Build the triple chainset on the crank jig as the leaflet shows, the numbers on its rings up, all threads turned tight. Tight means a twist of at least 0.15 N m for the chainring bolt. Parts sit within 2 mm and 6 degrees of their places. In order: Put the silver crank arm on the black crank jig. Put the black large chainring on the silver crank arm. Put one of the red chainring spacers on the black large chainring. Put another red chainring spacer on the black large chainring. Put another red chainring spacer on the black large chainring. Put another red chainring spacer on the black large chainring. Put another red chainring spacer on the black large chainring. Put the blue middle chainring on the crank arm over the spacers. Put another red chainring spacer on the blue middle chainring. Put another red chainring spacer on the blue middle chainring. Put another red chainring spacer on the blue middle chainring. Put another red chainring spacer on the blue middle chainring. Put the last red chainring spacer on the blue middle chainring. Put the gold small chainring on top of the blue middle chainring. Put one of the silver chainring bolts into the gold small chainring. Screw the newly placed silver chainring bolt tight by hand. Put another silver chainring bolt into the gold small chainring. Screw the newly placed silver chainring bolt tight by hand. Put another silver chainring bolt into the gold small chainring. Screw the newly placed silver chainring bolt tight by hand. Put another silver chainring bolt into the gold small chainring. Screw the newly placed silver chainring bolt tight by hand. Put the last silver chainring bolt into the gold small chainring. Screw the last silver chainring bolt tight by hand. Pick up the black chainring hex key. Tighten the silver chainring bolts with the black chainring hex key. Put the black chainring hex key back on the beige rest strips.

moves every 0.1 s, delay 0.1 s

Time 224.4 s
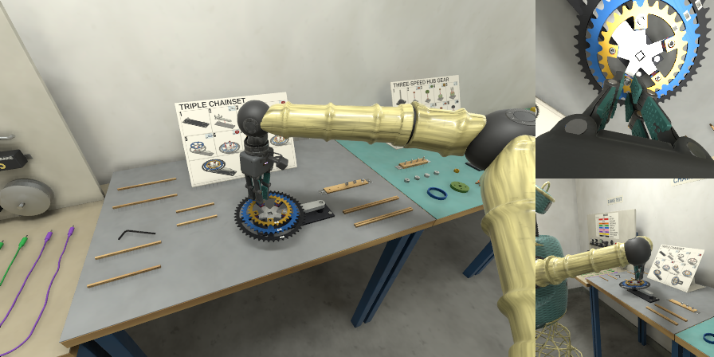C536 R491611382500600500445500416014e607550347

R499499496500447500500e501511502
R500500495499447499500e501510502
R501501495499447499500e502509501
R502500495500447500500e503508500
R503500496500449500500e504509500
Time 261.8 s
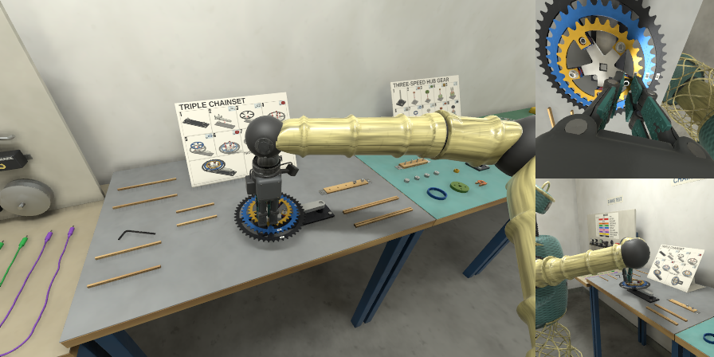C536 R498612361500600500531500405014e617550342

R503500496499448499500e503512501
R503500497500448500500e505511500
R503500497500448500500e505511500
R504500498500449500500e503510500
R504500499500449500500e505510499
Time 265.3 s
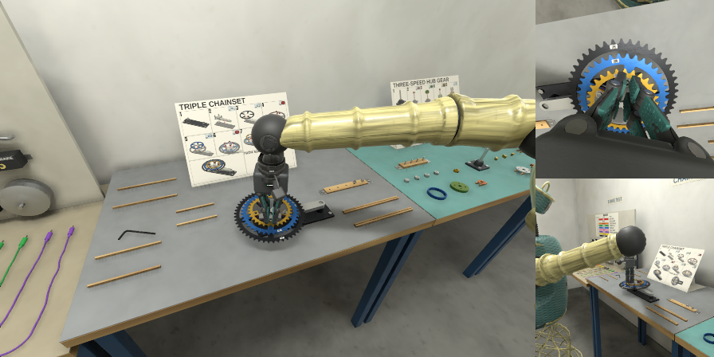C536 R501612364500600500402500518008e618538338

R504501498501553500500e500484493
R504501497501553500500e499484493
R503501497500549500500e498485494
R502501497500541500500
R501501498500530500500e497489496
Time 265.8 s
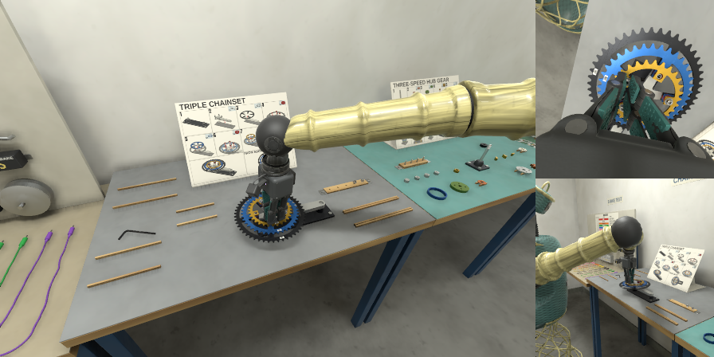C536 R503613363500600500451500587008e618530334

R500501499500515499500
hold
hold
R500501501500488500510e501508503
R499501502500476500506
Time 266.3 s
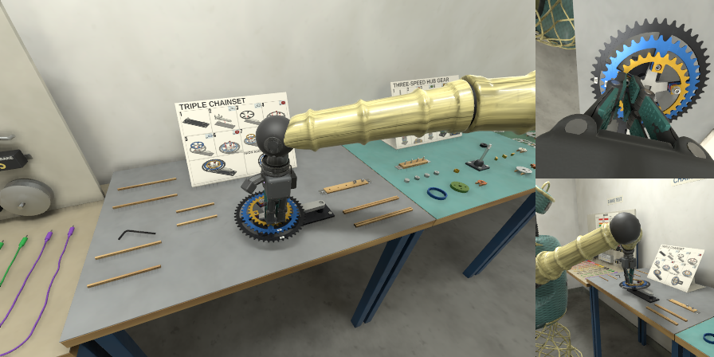C536 R503612362500600500477500597008e617526333

R498500504500463500500e501512505
R497499504500452500500e502515506
R496499503500448500500e501516507
R496499502500449499500e499515507
R495499502500448499500e498515507
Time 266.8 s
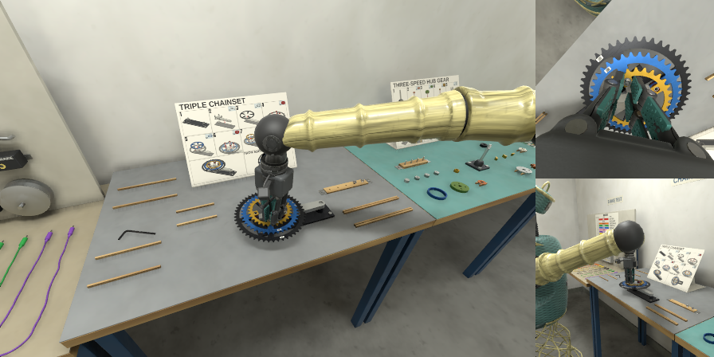C536 R502612364500600500414500550014e618534336

R494500501500447500500e498515507
R495500500500448500500e499513506
R495501499500448500500e498513506
R495500498500448499500e498513506
R496500497499448499500e499512505
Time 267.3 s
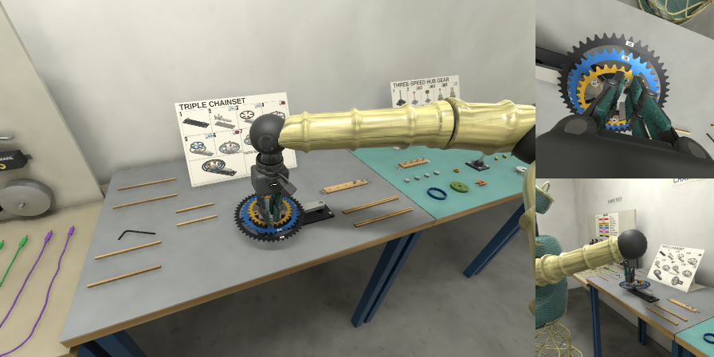C536 R499612364500600500410500456014e617541339

R496500496499449500500e499512504
R497501495500448500500e500513504
R498501495500448500500e499513504
R498500496500450500496e500511503
R499501496500459500500e500509502
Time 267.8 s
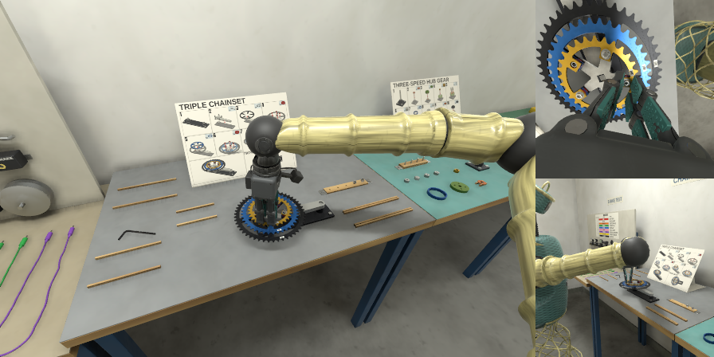C536 R498613362500600500487500401014e617548341

R500501497500471500500e501507501
R500502499500485500500
R500502500500497500495
R500502501500511500495
R500501502500524500495e498497500
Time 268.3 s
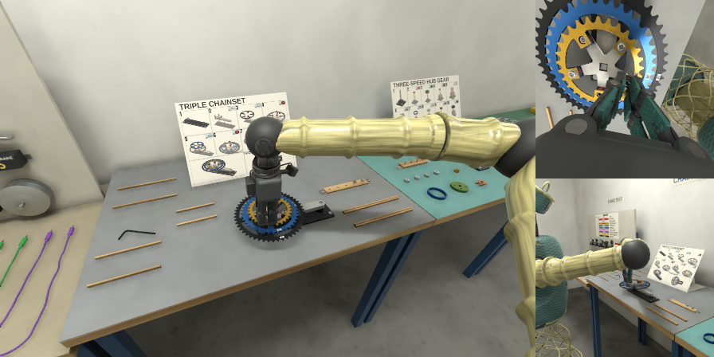C536 R498612361500600500520500402009e617551342

R500502504500538500500
R501502505500548500500e499490498
R502501505500552500500e500491497
R502501505500553500500e500490497
R503501504501554500500e501488496
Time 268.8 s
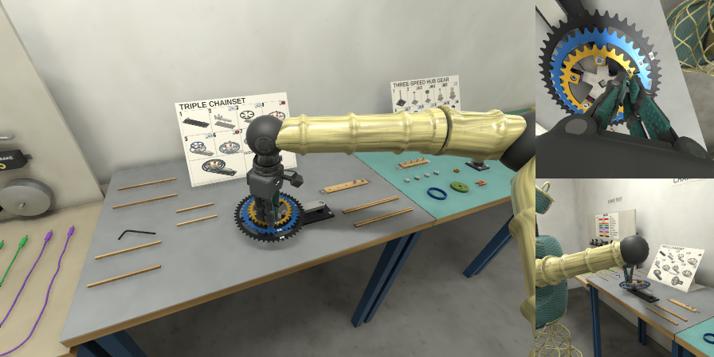C536 R498612363500600500446500416008e617546341

R504501503501554500500e501487495
R505502502500553500500e501488495
R505501502500553500500e501487495
R505501501501553500500e501486494
R505501500501553500500e502485493
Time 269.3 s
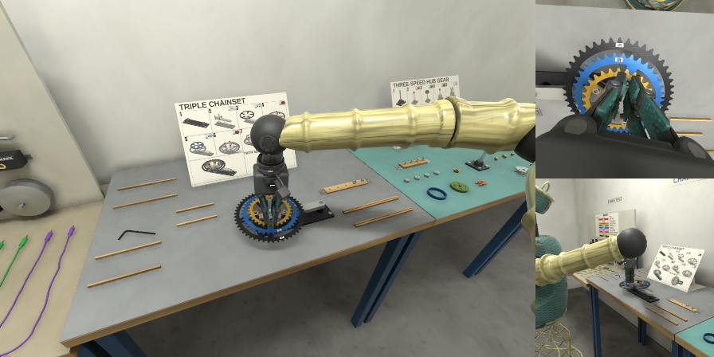C536 R500613364500600500400500500008e617540339

R505501499500553500500e499486494
R504501498500554500500e499485494
R504501498500548500500e499485494
R503501498500538499500e499489496
R502501499500525499500
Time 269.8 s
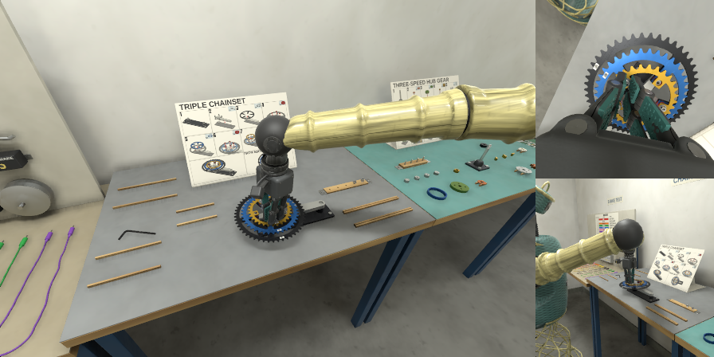C536 R503613363499600500441500581008e618532335

R501501500500512500500
hold
hold
R500499500500500499510
R500498500500500499508
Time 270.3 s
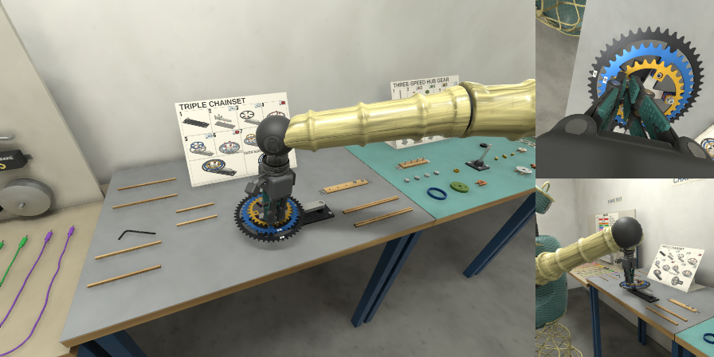C536 R503613363499600500455500589008e618530334

R500498500
hold
hold
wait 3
R500490501501499500503
R502481502500497500504
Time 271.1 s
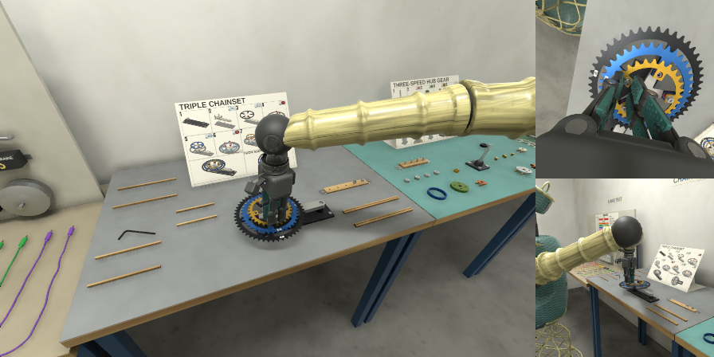C536 R503612363500600500455501589016e617529334

R509484506500487500500e510502495
R517493512500475500500e516513496
R524500519499465500500e519519496
R527502522499459500500e521521495
R528503523500456500500e521522495
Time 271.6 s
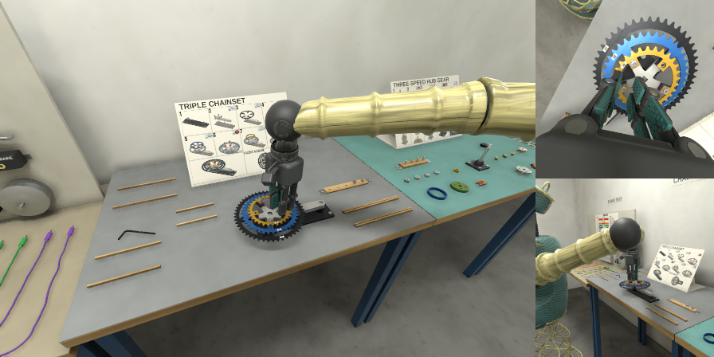C536 R509606368500600500428500569020e623532331

R529503523500456499500e519520495
R529503522500456499500e518518494
R528502522500456500500e515516494
R528502522500456500500e515514493
R528503522501457499500e514515494
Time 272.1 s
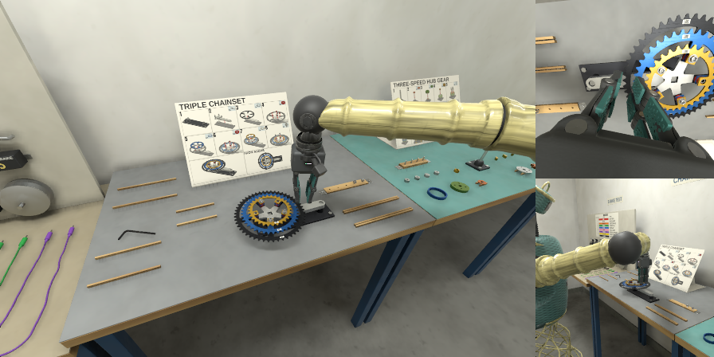C536 R525608381500600499400500493020e634543328

R528503522501457499500e513515494
R528502522500456500500e511512494
R529502523500456500500e511513494
R528503522500457499500e508511496
R528503522500457499500e508511496
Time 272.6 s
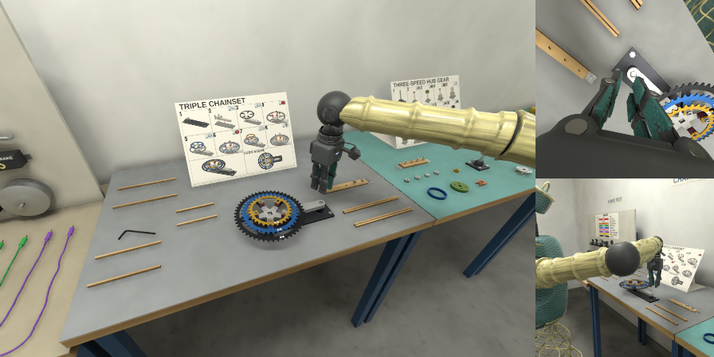C536 R541609393499600500437499422020e641551325

R528502522500457500500e507509496
R528502522500457500500e507510496
R528502522501456500500e505508497
R528503523501456500500e505508497
R528502522500456499500e503508499
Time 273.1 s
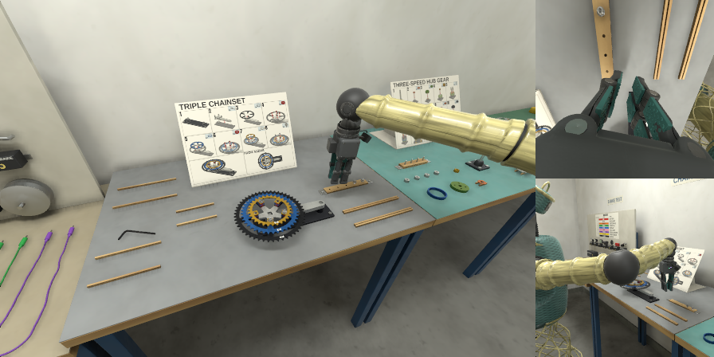C536 R557610406499600500513500401020e644556323

R528504522500458499500e502508500
R527509521501464500500e503509499
R524515519501474500500e502509500
R520521516501486500500e501512502
R515523513500495499500
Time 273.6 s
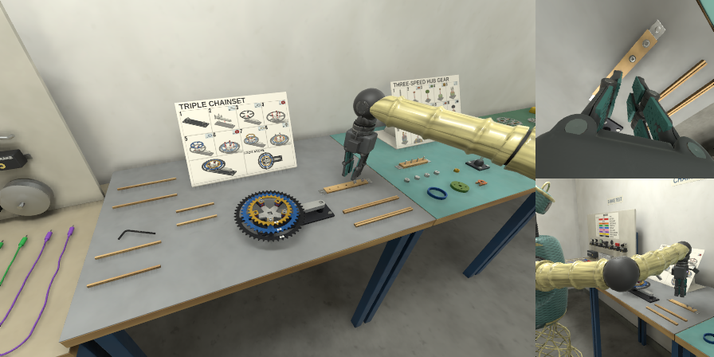C536 R572615418500600500574500433020e646561322

R509521507
R504514503
R501507501501500500500
hold
hold
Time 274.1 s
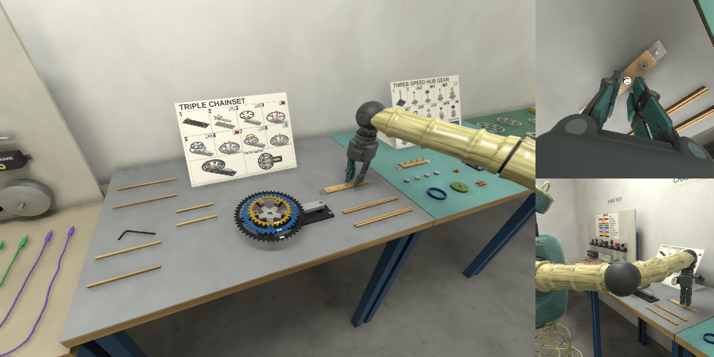C536 R577624421500600500577500436020e646565323

hold
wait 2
R499501499500500500495
R499503498
R499504498
R500503499
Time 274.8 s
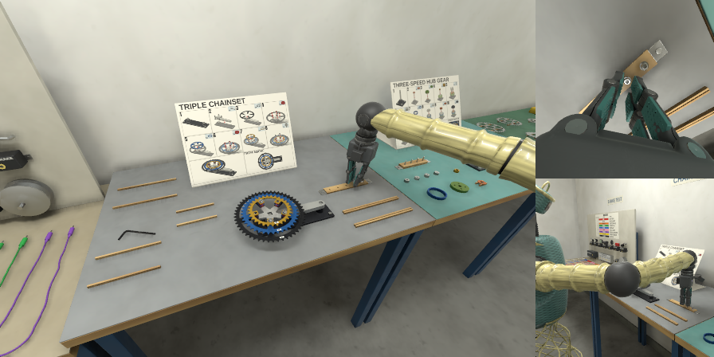C536 R576625421500600500577500436015e646565323

R500501500
hold
R499500500500500500495
hold
hold
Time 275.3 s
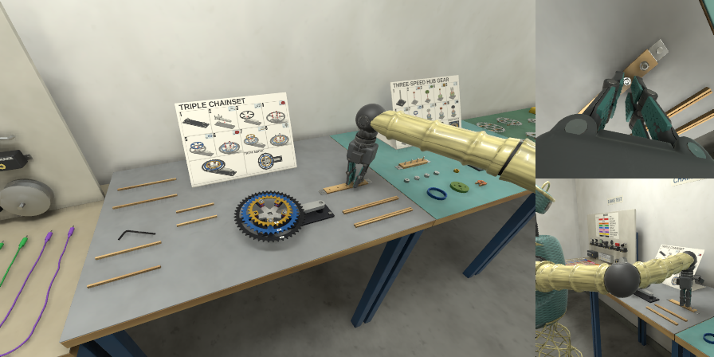C536 R576626421500600500577500436012e647565323

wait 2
R499500500
R499501500
hold
R500501500500500500490
hold
